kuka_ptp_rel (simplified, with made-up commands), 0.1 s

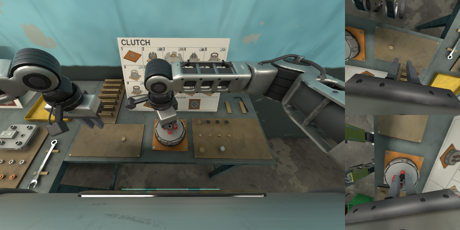R joints 71 11 -88 105 72 -93 161, 333 30 95, 0 0 -100, 92 39 0, 15. L joints 64 71 -72 135 79 -91 62, 306 250 133, 0 0 -100, 1 100 0, 22. Torso joints 444. Base. Head 0 57. Camera 110 0 495, 54 0 -84, 0 -100 0

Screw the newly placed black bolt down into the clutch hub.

R: PTP_REL {A1 0.03, A2 0.01, A3 -0.10, A4 0.01, A5 -0.01, A6 0.11, A7 -0.56}
R: GRIP(23.5)
